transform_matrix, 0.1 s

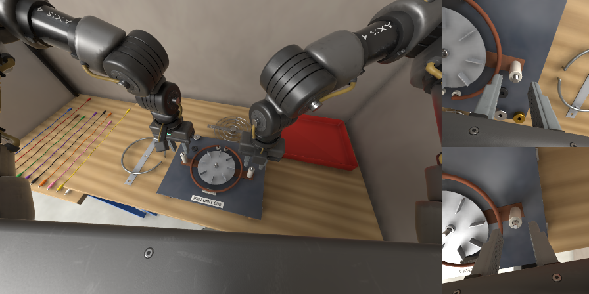R 350 -90 168, 0 0 -100, -18 -98 0, 36. L 396 155 169, 0 0 -100, 18 98 0, 36. Base. Head 3 55. Camera 121 4 583, 57 3 -82, 5 -100 0
right matrix: 0.983 -0.184 -0.002 0.350 -0.184 -0.983 0.001 -0.090 -0.002 0.000 -1.000 0.168; gripper: 0.036
left matrix: -0.983 0.182 0.001 0.396 0.182 0.983 -0.002 0.155 -0.001 -0.002 -1.000 0.169; gripper: 0.036
base: 0.000 0.000 0.000
head: 0.052 0.962

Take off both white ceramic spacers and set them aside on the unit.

right matrix: 0.983 -0.184 -0.002 0.351 -0.184 -0.983 0.001 -0.090 -0.002 0.000 -1.000 0.140
left matrix: -0.984 0.180 0.000 0.397 0.180 0.984 -0.002 0.155 0.000 -0.002 -1.000 0.141
